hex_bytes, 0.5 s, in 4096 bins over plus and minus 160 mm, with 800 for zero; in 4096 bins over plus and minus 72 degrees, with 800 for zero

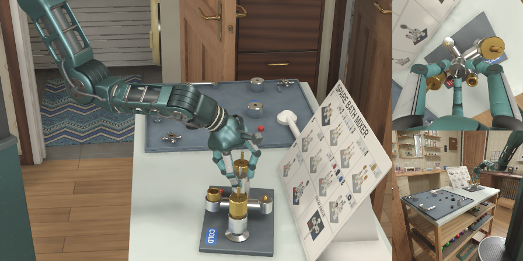R 95 829 1272, 27 96 -5, -92 24 -32, 33, tips 0 -25 153, 22 13 152, -20 12 151. Base. Camera 956, 0 48 88, 100 1 0

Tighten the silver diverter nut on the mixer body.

8097FF80080780225DC1E8007F18028168138077E8813804800800800
